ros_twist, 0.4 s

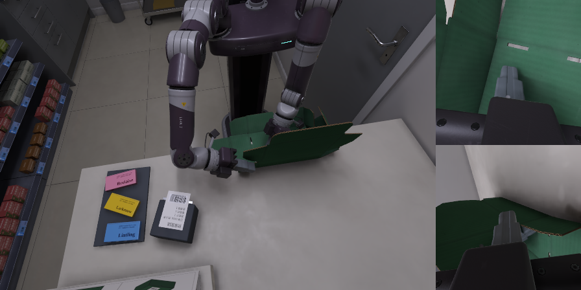R 587 -153 973, 11 86 -49, 1 -49 -87, 0. L 501 -66 880, 48 -41 -78, -87 -10 -48, 0. Base. Camera 852 -238 1605, -50 -1 -87, 13 99 -9

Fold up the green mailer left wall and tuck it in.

right_twist: {linear: {x: -0.070, y: -0.146, z: -0.131}, angular: {x: -0.53, y: -0.30, z: -0.39}}
right_gripper: {position: 0.000}
left_twist: {linear: {x: 0.000, y: -0.001, z: 0.000}, angular: {x: 0.00, y: 0.00, z: 0.00}}
left_gripper: {position: 0.000}
cmd_vel: {linear: {x: 0.000, y: 0.000}, angular: {z: 0.000}}
